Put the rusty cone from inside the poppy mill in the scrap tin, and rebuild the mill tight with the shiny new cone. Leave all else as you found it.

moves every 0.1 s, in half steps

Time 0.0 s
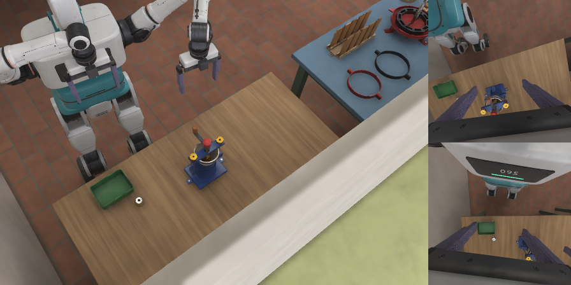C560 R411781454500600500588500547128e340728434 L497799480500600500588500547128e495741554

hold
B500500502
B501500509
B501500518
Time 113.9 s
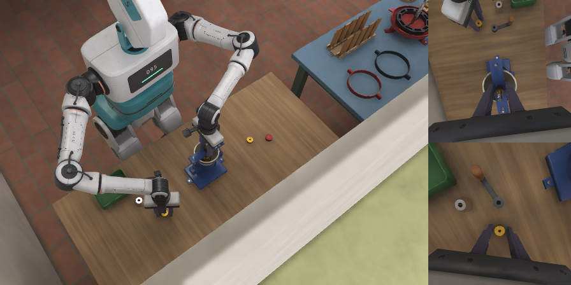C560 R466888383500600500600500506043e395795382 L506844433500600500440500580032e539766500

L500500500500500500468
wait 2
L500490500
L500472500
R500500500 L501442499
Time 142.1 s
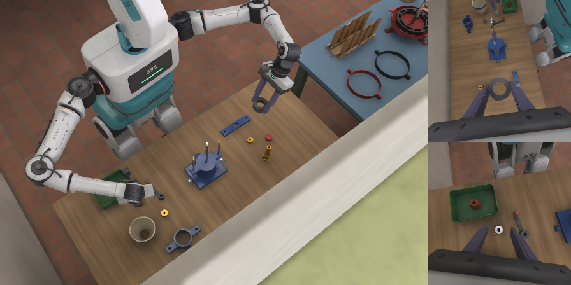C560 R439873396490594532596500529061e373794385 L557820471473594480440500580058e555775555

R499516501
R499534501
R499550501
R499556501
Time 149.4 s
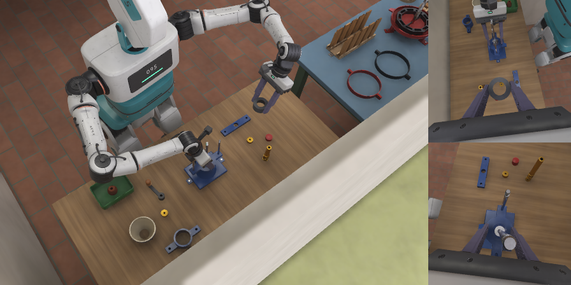C560 R507866434527594520560500420062e423789387 L557820471473594480440500580058e555774555

R500482500
R500462500
R500434500
R500410500 L499496499
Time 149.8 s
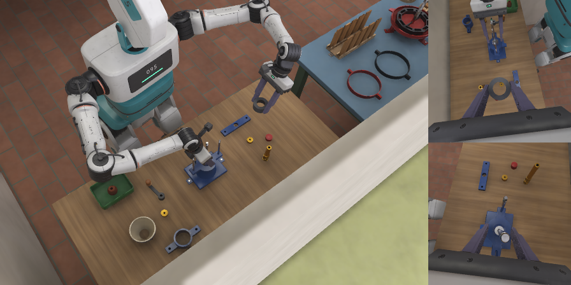C560 R508858434527594520560500420062e422785387 L557820471473594480440500580058e555774555

R499398501 L491486494
R499394501 L482472487499500501500
R497392494e496446507 L459466470
R496398484500498500503e489450506 L436466454
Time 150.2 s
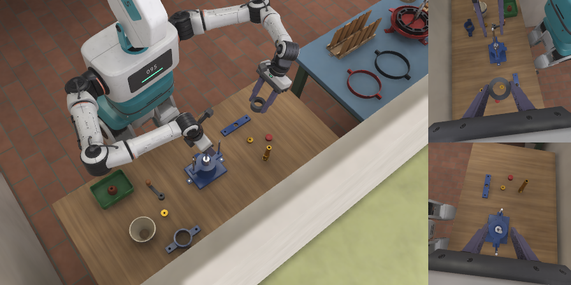C560 R507834434527594520560500420062e421774388 L553815468472594479440500580058e555772553

R489424460 L425470442
R481458436500500500507 L418476438e496474448
R479498419 L416480437e493472445
R476530408501500501504 L416482437e490474439
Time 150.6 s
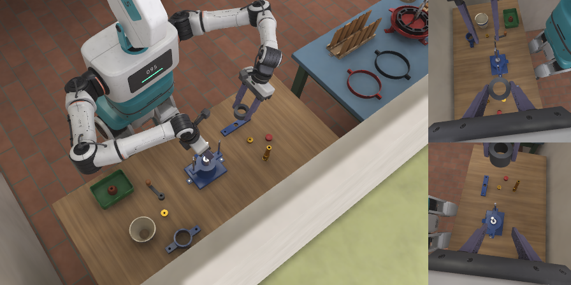C560 R504824421528594520560500420069e414771386 L535810455473594480440500580058e554767541

R474548407 L416486437e487478436
R474556410500500500504 L416490437e483480435
R474560412 L416498437e480484432
R474560412497500500503 L421512441e479490434
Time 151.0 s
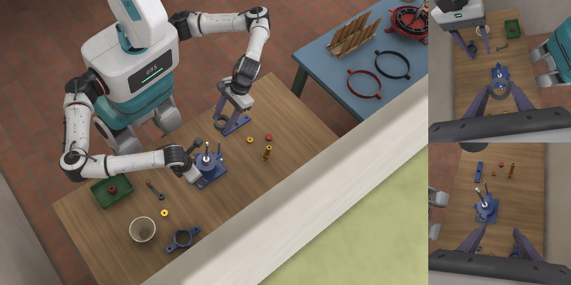C560 R498836401527594522560501420077e405779383 L516808440472594480440500580058e550762526

R476560414 L436536451
R476560414500500500504 L453558465
R477560412 L476582482
R476560414500500500503 L493598496
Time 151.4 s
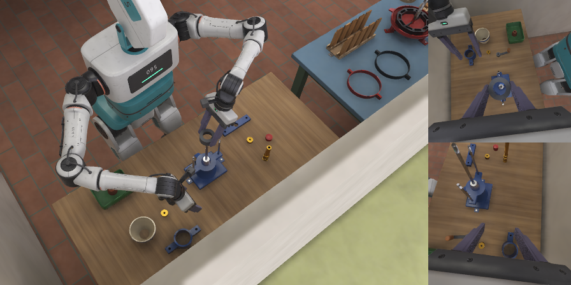C560 R493849381527594522561501421084e401786382 L505821432472594479440500580058e549766517

R477562415497500500500 L501604501
R479564419 L503604503e510542499
R480566427 L501604501
R483562438 L500602500
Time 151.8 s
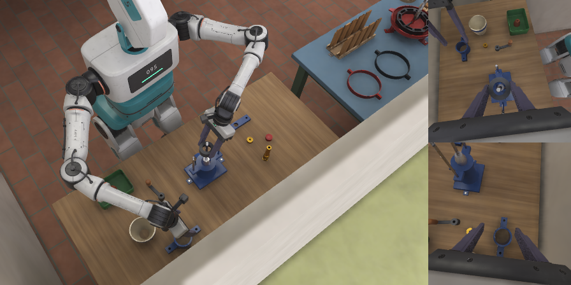C560 R487863363527594521561500421087e402793382 L505845432472594479440500580058e551776517

R489550460 L500592503
R496532482500500500503 L500576503
R500516494 L500552500
L500530500
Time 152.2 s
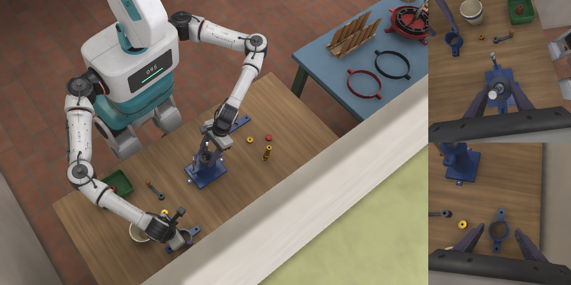C560 R486871358527594522561501421088e405797383 L505862432472594479440500580058e551785515

R500500500497500500500 L500510500
hold
hold
hold
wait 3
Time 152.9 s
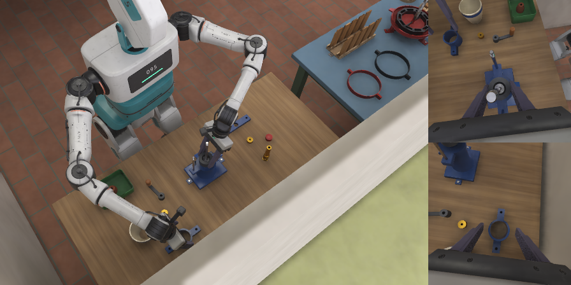C560 R486872358527594521561500421090e405797383 L505863432472594479440500580058e551786515

R500516500 L503504500501500499500
R500536500 L503508500
R500554500 L501510501
R501560501 L501508501
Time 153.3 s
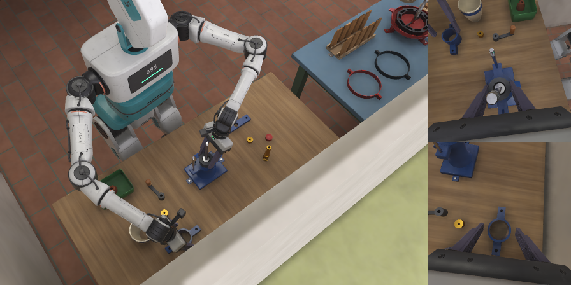C560 R486879358527594521561500421090e406800384 L506865432473594480440500580058e551786515

R501548501 L500504500
R500528500
R500512500
hold
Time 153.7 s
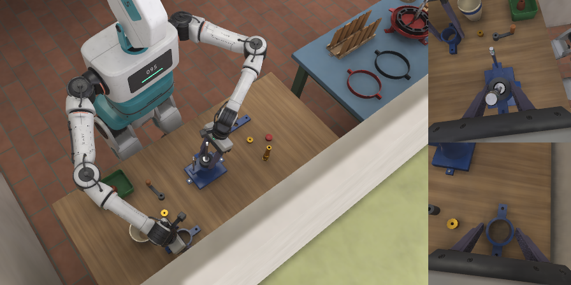C560 R486886358527594521561500421090e407804385 L506866432473594480440500580058e551787515

hold
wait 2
R500498500500500500460 L500500500500500500518
R500498500500500500460
R500500500500500500460
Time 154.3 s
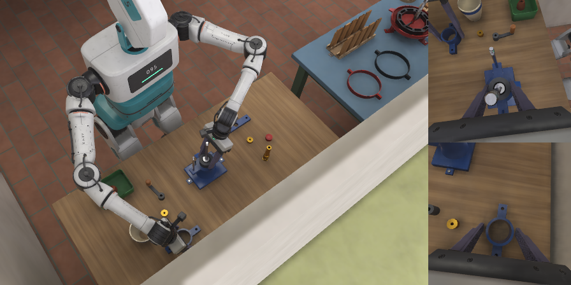C560 R486886358527594521561500421089e407804385 L506866432473594480440500580058e551787515

R500500500500500500460
R500500500500500500490
R500500500500500500490
R500492500500500500490 L499492501
R500474500 L499476501
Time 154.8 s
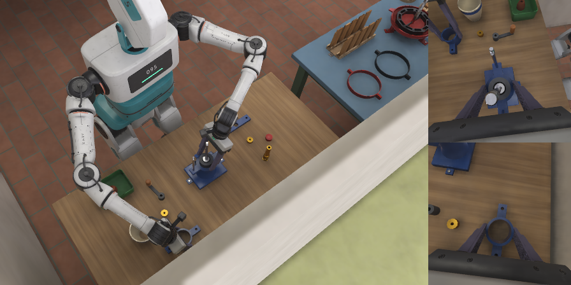C560 R486886358527594521561500421071e407803384 L505865432473594480440500580076e551786515

R504448513 L501450501
R510424532 L501424501e499458504
R514412551e476452490 L500406500e497448506
R519412564 L501398501501498499500
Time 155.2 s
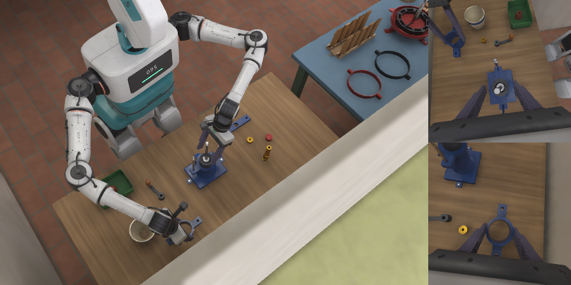C560 R488871364527594520561500421071e403796383 L506850432473594479440500580076e551778516

R520418573 L513398504504492496495
R520422576 L530404507506488494500
R521422575 L552424513507486493490
R521424578 L579456520508482491500
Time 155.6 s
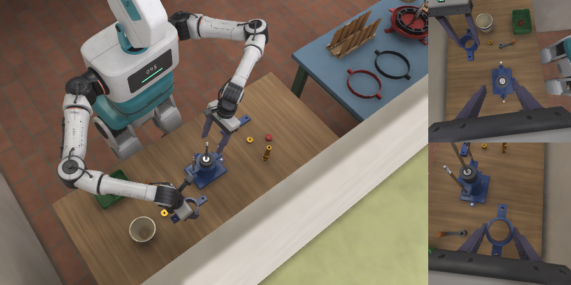C560 R492854381527594520561499421071e401788382 L512829434478596481433500575076e550768519

R523426579 L596488522510480490484
R523426579 L600514524510480490500
R521424578e520460506 L600532524510478490478e506502517
R520424576e525456508 L599542525511478489500
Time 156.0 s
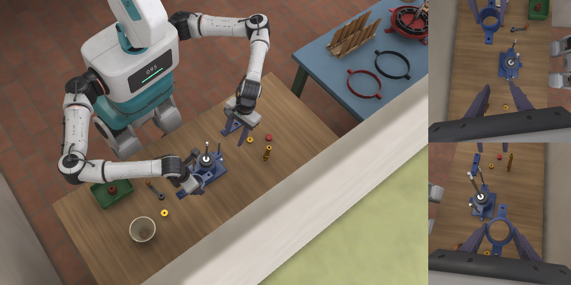C560 R497838398527594520561500421071e404780383 L534831439488598486422499563054e551767524

R521424578501502499500 L596542525511478489494
R523426576501502499500 L596546525511478491500
R521426578 L595546524513480493496
R521428581 L592550524513482493500
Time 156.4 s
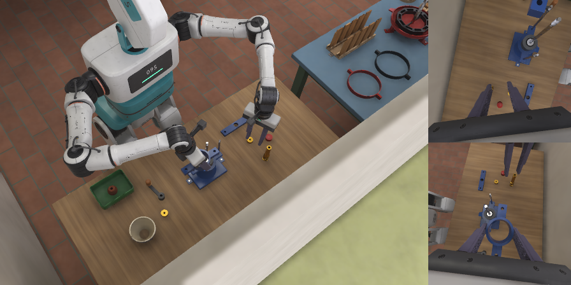C560 R502822415527594520560500420071e411771386 L556841444495600494413499549044e552771524

R523440579 L584552521510484493497
R523458576 L569552518506486494500
R517492562 L550544513504490496500
R510534538 L527532507503496497500
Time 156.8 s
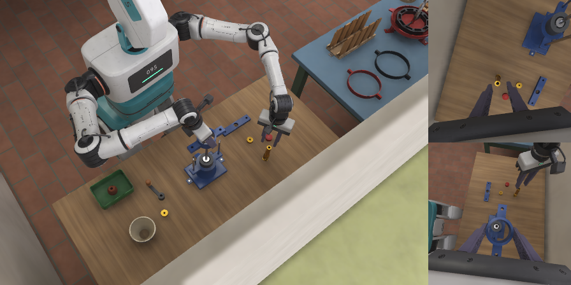C560 R507814432527594520560500420071e420765390 L571852449499600499408499540041e553777522

R504570516 L510518501
R500586503e499532490 L501508499
R499574499
R499548499
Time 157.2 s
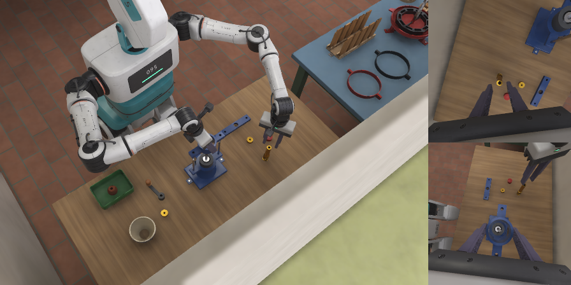C560 R507830434528594521560500420071e421772388 L572854449500600500408500540041e553778521

R499524499
R500508500
hold
hold
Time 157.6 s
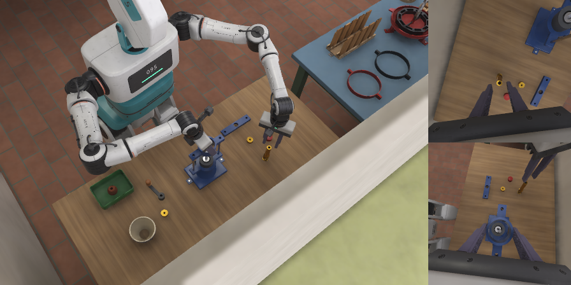C560 R507834434527594521560500420071e421774388 L572854449500600500408500540041e553778521

hold
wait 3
R499502501500502500500 L501516501
R499508501 L501536501
R500512500500502500500 L501556501
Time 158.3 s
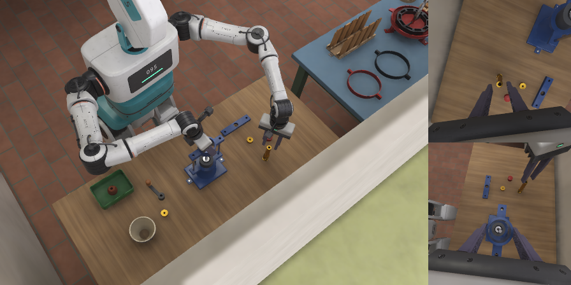C560 R507835434528594520559500420071e421774388 L573860449500600500408500540041e553780521

R501510499 L500562500
R500504500 L500548500
L500528500
L500512500
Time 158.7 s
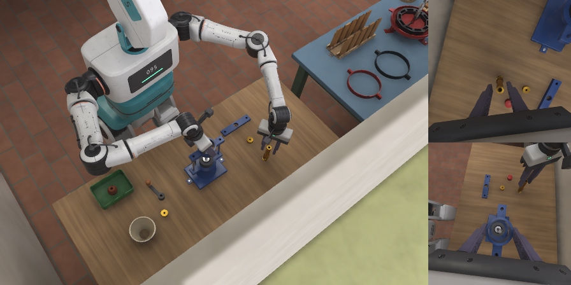C560 R507837434528594520559500419071e421775388 L573869449500600500408500540041e553785520

hold
hold
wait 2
R500510500
R499526501499502499500
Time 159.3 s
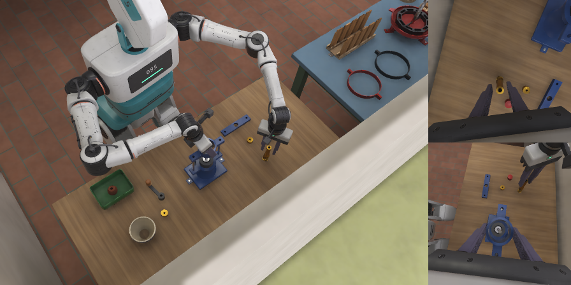C560 R507839434528594520559500419071e421775388 L573869449500600500408500540041e553785520

R499546501497502497500
R499558501496502496500
R496560501497502497500
R497552503497502497500
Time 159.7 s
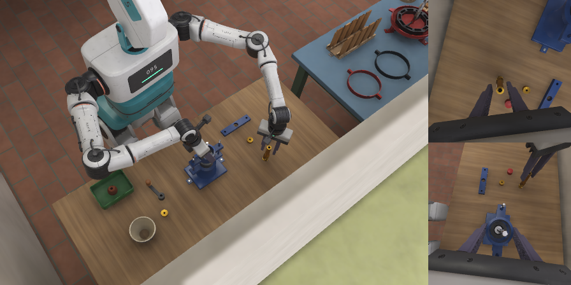C560 R507850434530594517558496418071e421780387 L573869449500600500408500540041e553785520

R499538501
R497524503
R497514503
R499508501
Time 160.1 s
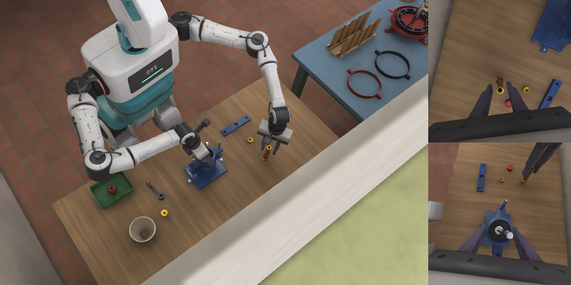C560 R507857434531594516557495418071e421783387 L573869449500600500408500540041e553785520

R500504500
R501502499
R503500497
R503500497
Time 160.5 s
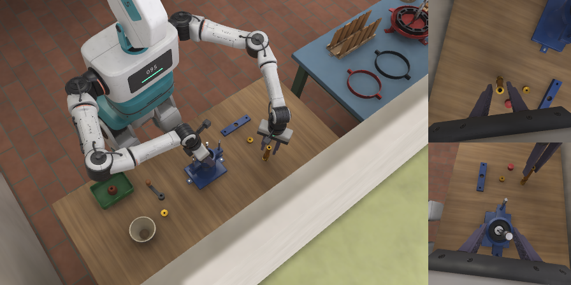C560 R507858434531594516557496418071e421784387 L573869449500600500408500540041e553785520

R501498496501500501500
R501500496503498503500
R501500499503496503500
R501500499504496501500
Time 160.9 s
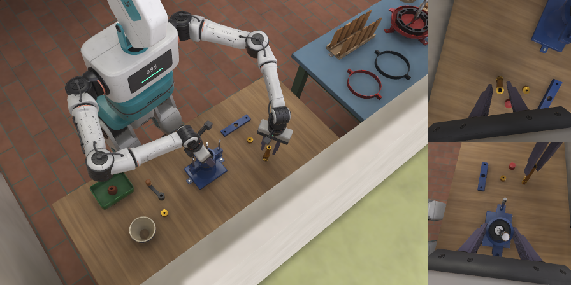C560 R507858434528594519558500419071e422785387 L573869449500600500408500540041e553785520

R501500499
R500502500
hold
hold
hold
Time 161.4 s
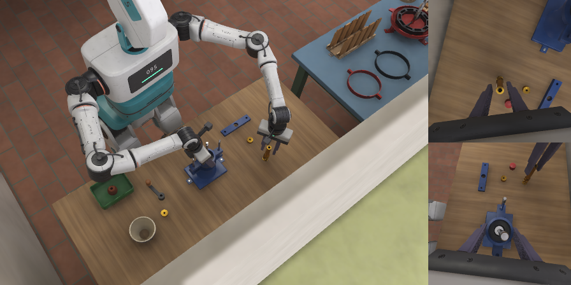C560 R507859434528594520558500419071e422786387 L573869449500600500408500540041e553785520

R499508499
R499520499
R500522500e504506501
R500516500e506502503
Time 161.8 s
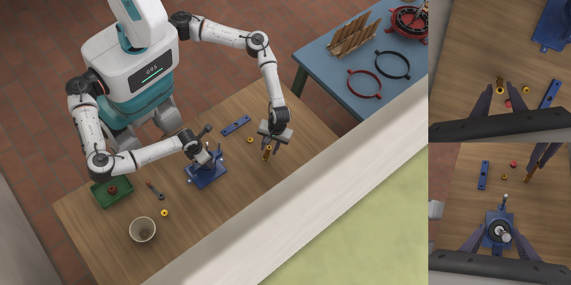C560 R507862434528594520559500419071e422787387 L573869449500600500408500540041e553785520

R500508500
hold
R499500499499500501500
R500502500497500503518 L500500500500498500460
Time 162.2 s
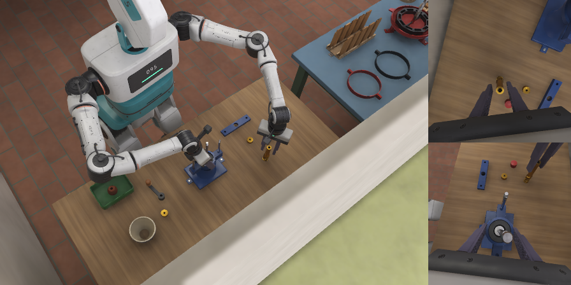C560 R507863434529594521559500419071e422788387 L573869449500600500408500540041e553785520

hold
R500502500499500501500
hold
hold
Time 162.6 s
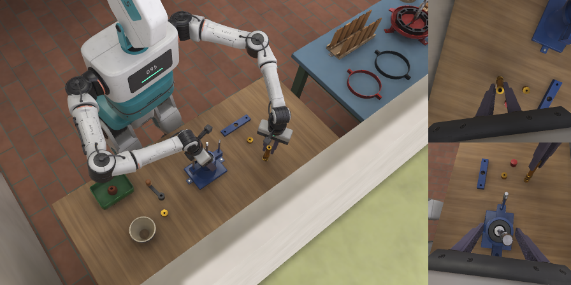C560 R507864434528594520559500419089e422787387 L573869449500600500408500539018e553785520

hold
R500496500 L500496500
R500482500 L500484500
R499468499 L496464499
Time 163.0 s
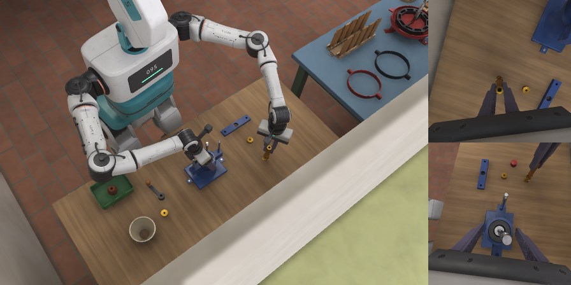C560 R508862434528594520559500419089e422787387 L573868449500600500408500539018e553784520

R493454493 L480440494500496500500e497460506
R483448483499500501504 L463424492500492500500e496450504
R465460459497500503500 L448418487500490500500e494454503
R446480438497500506507 L438420486500488500500
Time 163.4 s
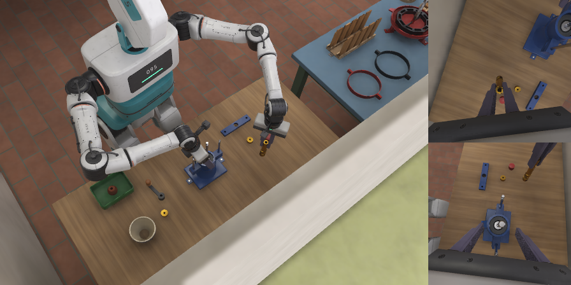C560 R503852429527595519559499419093e417782385 L565853447500600499406500534018e552775521

R436494425494498509500 L432422483500484500500
R432502421493498510504 L429424483501484501500
R430506420493500510500 L429426483501482501500
R429508418493500510505e441494495 L428426482500482500500
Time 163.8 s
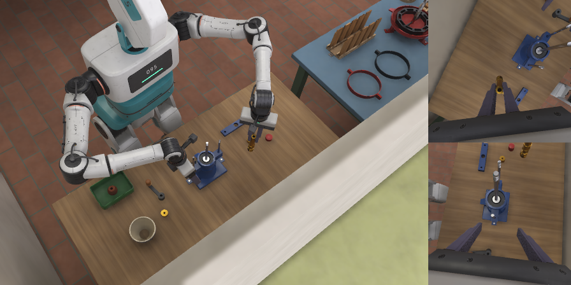C560 R489852412521597515559500419100e402781382 L550836443500600500402500522018e550766519

R429510418493498513500 L429426483500482500500
R430510420492500511505 L429426483500480500500
R430510420492500511500 L428428482500480500500
R430508417490500513504 L428428482500482500500
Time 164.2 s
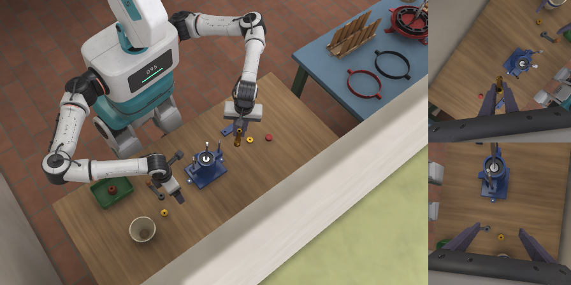C560 R473854394513599509560500420110e390781382 L534820440501600500400501507018e544757514

R432510418492500511500 L429428483501482501500
R433510420492498511503 L428428482499484501500
R430514420493498510500e463498506 L426434480499486501500
R432518421493500510500 L425444482500488500500
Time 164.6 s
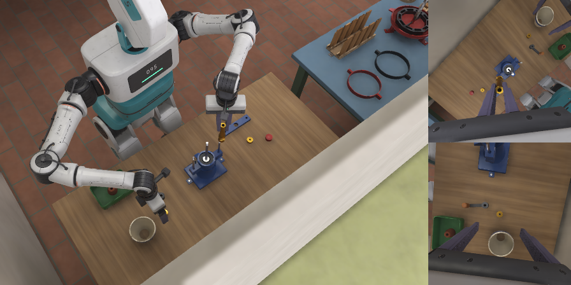C560 R458857376505600504560500420117e381782383 L518805436500600500400500495018e536748508

R442522431493500507500 L433472485500490500500e462474476
R452528444494500506500 L448498487500492500500
R469526463 L473514493
R486522483499500501503 L492520497499498501500
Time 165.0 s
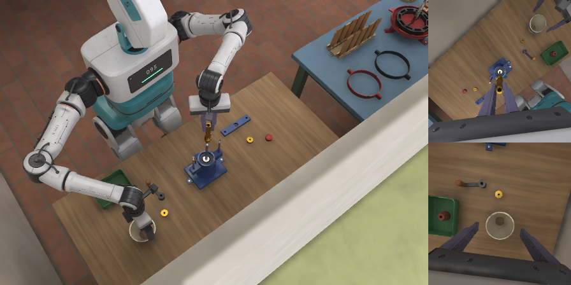C560 R447862363501600501560500420117e375784384 L506802433501600500401501489018e530745504

R496512496499500501500 L499514499
R500504500 L500504500
hold
hold
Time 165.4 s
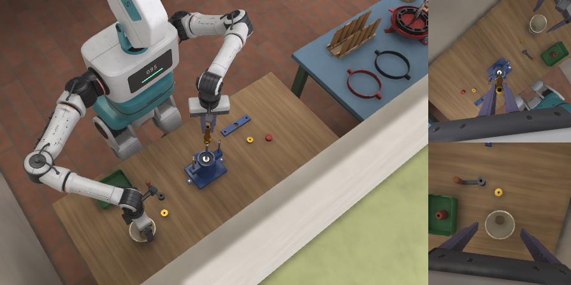C560 R447864363500600500560500420120e375785384 L506804433500600500401500488018e531746504

hold
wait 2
R501514499 L501504501
R501530499 L503512500
R500544500 L503516500
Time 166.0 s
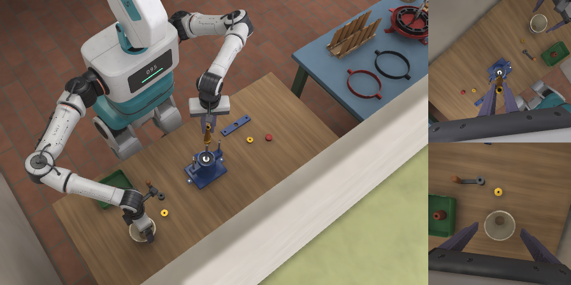C560 R447867362500600500560500420120e376786384 L506806433500600499401500488018e531746504

R500550500 L500514500
R500538500 L499512501
R500522500 L500510500
R500510500 L500506500
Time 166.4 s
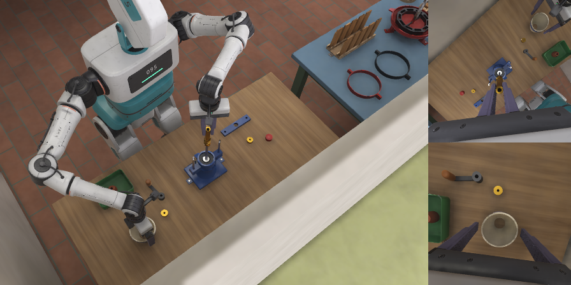C560 R447875362500600500560500420120e377788384 L506809433500600500401500488018e532748504

R500504500
hold
hold
hold
L500512500
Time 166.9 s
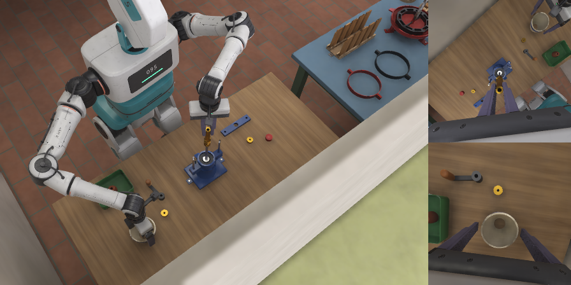C560 R447876362500600500560500420120e377789384 L506809433500600500401500488018e532748504

L500530500
L501556499
L500574500
L500586500
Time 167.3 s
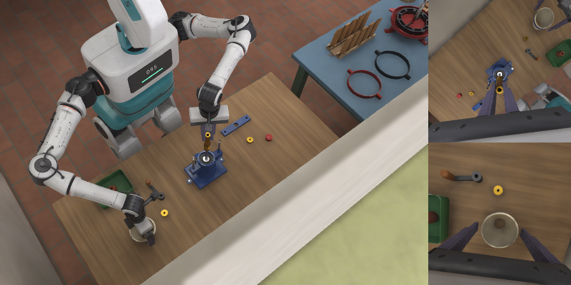C560 R447876362500600500560500420120e377789384 L506821433500600500401500488018e535752503

L500590500
L500580500
L500562500e504520490
L501542499
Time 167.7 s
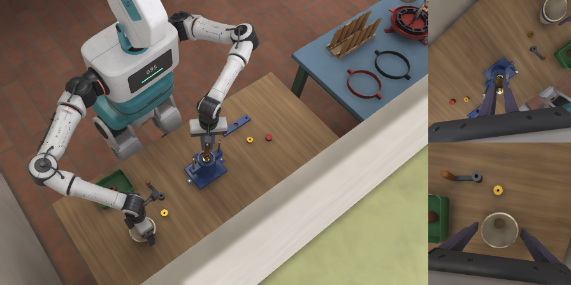C560 R447876362500600500560500420120e377788384 L506838433500600500401500488018e537759501

R500500500500500500460 L501524499501500499522
R500500500500500500460 L500510500
R500500500500500500460
R500500500500500500460
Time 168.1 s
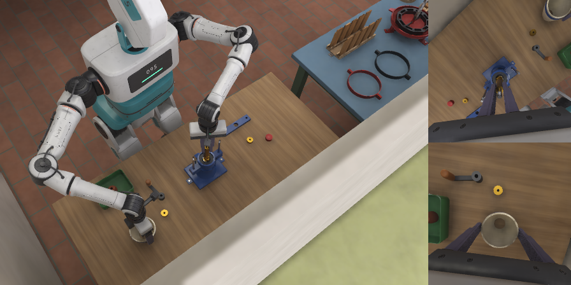C560 R447876362500600500560500420097e377788384 L506841433500600500401500488019e537760500

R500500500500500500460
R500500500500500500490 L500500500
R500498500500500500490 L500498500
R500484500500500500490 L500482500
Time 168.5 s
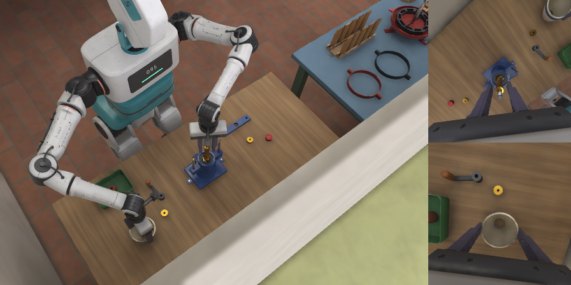C560 R447875362500600500560500420097e377788384 L506841433500600500401500488040e537760500

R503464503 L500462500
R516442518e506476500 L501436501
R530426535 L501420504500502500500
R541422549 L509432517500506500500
